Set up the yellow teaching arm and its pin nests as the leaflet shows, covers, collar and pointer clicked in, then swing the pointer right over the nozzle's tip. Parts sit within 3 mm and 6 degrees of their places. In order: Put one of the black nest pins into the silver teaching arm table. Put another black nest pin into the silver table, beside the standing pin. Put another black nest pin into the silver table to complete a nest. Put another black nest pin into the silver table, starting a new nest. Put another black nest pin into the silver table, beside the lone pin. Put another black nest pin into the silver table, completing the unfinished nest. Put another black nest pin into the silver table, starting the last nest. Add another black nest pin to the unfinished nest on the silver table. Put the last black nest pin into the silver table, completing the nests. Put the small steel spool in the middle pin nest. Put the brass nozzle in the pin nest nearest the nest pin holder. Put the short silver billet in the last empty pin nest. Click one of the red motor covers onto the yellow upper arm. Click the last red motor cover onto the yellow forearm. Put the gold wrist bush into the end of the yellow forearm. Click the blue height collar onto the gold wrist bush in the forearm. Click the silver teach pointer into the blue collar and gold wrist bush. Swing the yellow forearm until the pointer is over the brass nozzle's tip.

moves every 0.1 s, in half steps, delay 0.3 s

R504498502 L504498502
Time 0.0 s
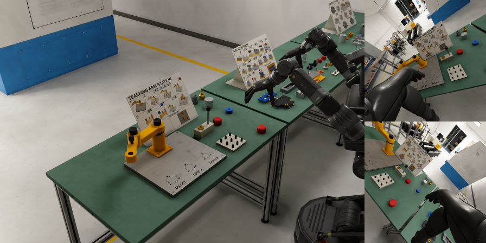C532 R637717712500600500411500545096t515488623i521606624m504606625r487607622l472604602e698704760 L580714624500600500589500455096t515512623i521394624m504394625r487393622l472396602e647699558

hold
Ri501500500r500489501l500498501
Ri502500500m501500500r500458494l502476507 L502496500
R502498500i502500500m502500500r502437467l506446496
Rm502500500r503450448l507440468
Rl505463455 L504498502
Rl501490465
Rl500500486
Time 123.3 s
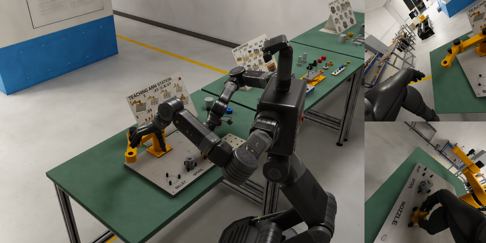C532 R517791642500600499419500441017t514526625i524559625m506558625r490543556l478542551e570733728 L458713543500600500591500459096t515512623i521394624m504394625r487393622l472396602e536698490

R502496502t501493499i500511500m500513500r500500503l500500502
R502488502t501488500i500515500m500517500r500499504l501498505
R502480502t501485500i500518500m501518500r500496505l500499503
R502472502t500484500i500518500m501517500r500498505l501498505
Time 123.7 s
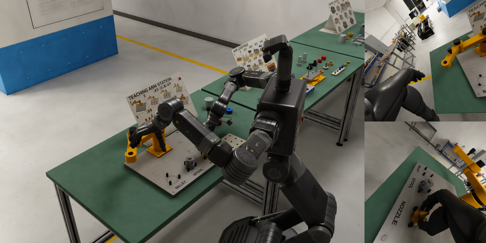C532 R517792642500600500419500441023t514524624i524562625m505562625r490543556l478542551e570733728 L458714543500600500591500459096t515512623i521394624m504394625r487393622l472396602e536698490

R500464502t500484500i500517500m501516500r499500504
R500454502t500490500r500501503
R502440508502502500500t500496500i500506500r500500502l500500502
R504422520500508500500m500502500
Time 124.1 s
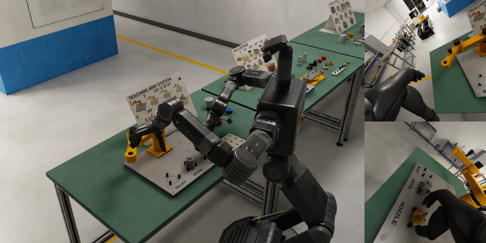C532 R517789642500600499419500441060t515508624i524583626m506583625r490540562l478540556e570732729 L458713543500600500591500459096t515512623i521394624m504394625r487393622l472396602e536698490

R507424548500516500500r500500501
R509440580500520500500r500500501
R514464608500524500500
R514484622500528500500
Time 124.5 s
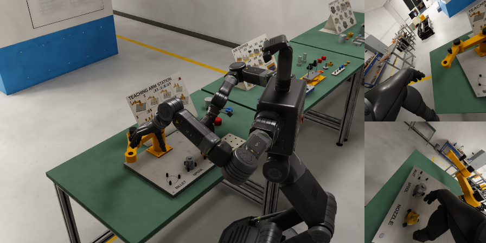C532 R517778644500600500418500443080t515499624i524594626m506594625r490540565l479539559e570725730 L458714543500600500591500459096t515512623i521394624m504394625r487393622l472396602e536698490

R516498624500530500500
R514502622500532500500
R514504622500534498500
R514504626500538498500
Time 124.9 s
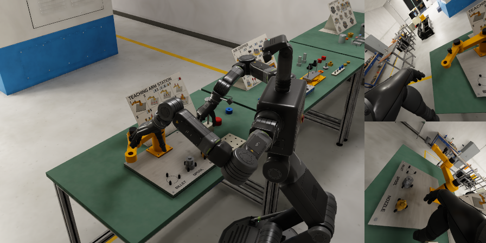C532 R519770663500600500410499457080t515499624i524595626m506594625r490540566l479539559e585719740 L458713543500600500591500459096t515512623i521394624m504394625r487393622l472396602e536698490

R514504626500540500500e584486513
R514504626502540500500
R514504626502540500500
R514504624500540500500
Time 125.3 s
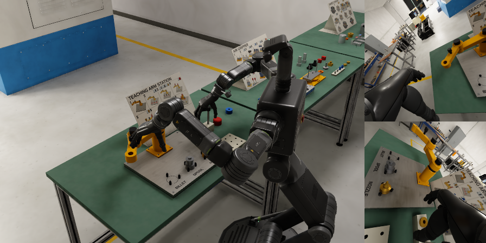C532 R522770687500600499402500479080t515499624i524595626m506594625r490540566l479539559e605719745 L458713543500600500591500459096t515512623i521394624m504394625r487393622l472396602e536699490

R514504624500542500500
R514504626500542500500
R514506626502540500500
R514506624502538500500
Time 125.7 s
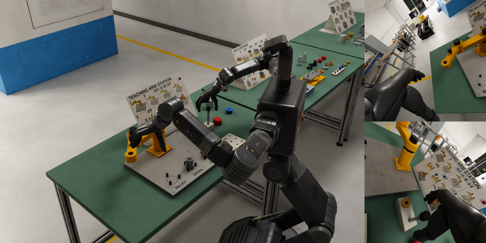C532 R525771711500600500400500506080t515499624i524595626m506594625r490540566l479539559e619717746 L458713543500600500591500459096t515512623i521394624m504394625r487393622l472396602e536699490

R514504624502538500500
R514504626500538500500
R512506624500534500500
R512510622500532500500
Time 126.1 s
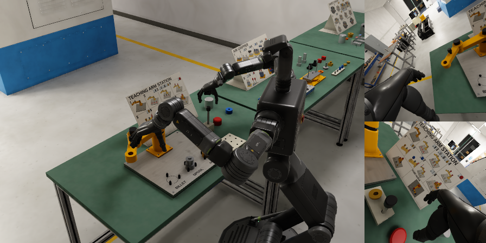C532 R528773735500600500406500533080t515499624i524595626m506594625r490540566l479539559e628717746 L459713543500600500591500459096t515512623i521394624m504394625r487393622l472396602e536699490

R512524614502528500500e490498502
R512544604502526500500
R509558576502522500500
R505562542500518500500
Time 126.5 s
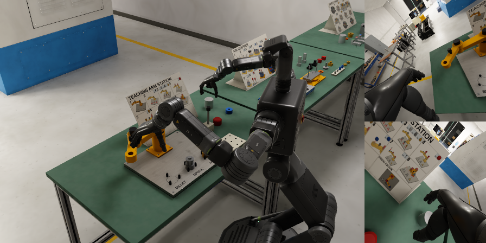C532 R531774760500600499416500555080t515499624i524595626m506594625r490540566l479539559e630717745 L459713543500600500591500459096t515512623i521394624m504394625r487393622l472396602e536699490

R500548516502512500500
R500528504
R500510500
R500502500
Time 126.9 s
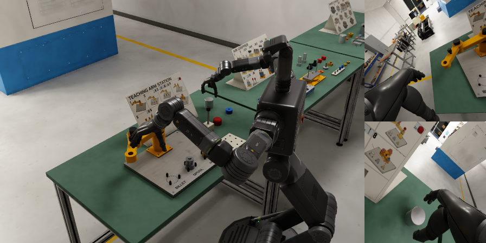C532 R532784776500600499426500567080t515499624i524595626m506594625r490540566l479539559e627718746 L458713543500600500591500459096t515512623i521394624m504394625r487393622l472396602e536699490

hold
hold
hold
hold
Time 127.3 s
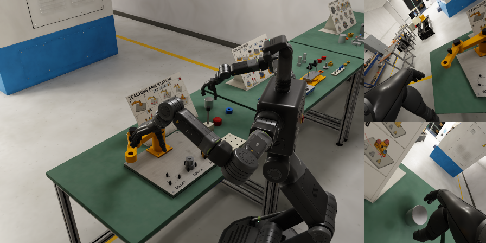C532 R532788776500600500428500569080t515499624i524595626m506594625r490540566l479539559e625719746 L458713543500600500591500459096t515512623i521394624m504394625r487393622l472396602e536699490

hold
R498500498
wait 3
R498506500t500504500i500497500m500497500
R498514502t500506500i500496500m500495500
